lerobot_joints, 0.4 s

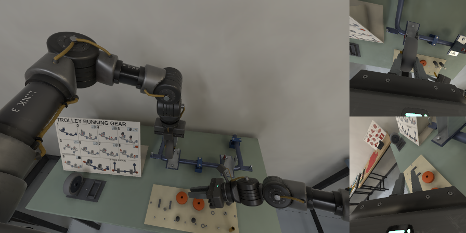R joints 47 40 -99 108 -11 2 74, 351 -25 152, -1 89 -46, 83 -25 -50, 18. L joints 95 10 -112 97 -69 3 -4, 498 87 260, 0 1 -100, 0 -100 -1, 30. Torso joints 926. Base. Camera 129 12 816, 68 10 -73, 15 -99 0
{"right_j1.pos": 47.0, "right_j2.pos": 39.8, "right_j3.pos": -99.3, "right_j4.pos": 107.8, "right_j5.pos": -11.3, "right_j6.pos": 2.1, "right_j7.pos": 73.9, "right_grip.pos": 16, "left_j1.pos": 95.4, "left_j2.pos": 10.3, "left_j3.pos": -111.8, "left_j4.pos": 97.2, "left_j5.pos": -69.0, "left_j6.pos": 2.8, "left_j7.pos": -3.7, "left_grip.pos": 27, "t1.pos": 925.6, "forward.pos": 0.0, "left.pos": 0.0, "turn_left.pos": 0.0}

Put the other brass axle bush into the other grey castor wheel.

{"right_j1.pos": 60.1, "right_j2.pos": 42.0, "right_j3.pos": -107.4, "right_j4.pos": 124.0, "right_j5.pos": -35.0, "right_j6.pos": -26.9, "right_j7.pos": 79.2, "right_grip.pos": 24, "left_j1.pos": 93.5, "left_j2.pos": 8.0, "left_j3.pos": -113.0, "left_j4.pos": 90.5, "left_j5.pos": -67.8, "left_j6.pos": 2.9, "left_j7.pos": -7.5, "left_grip.pos": 0, "t1.pos": 926.5, "forward.pos": -0.1, "left.pos": 0.0, "turn_left.pos": 0.0}
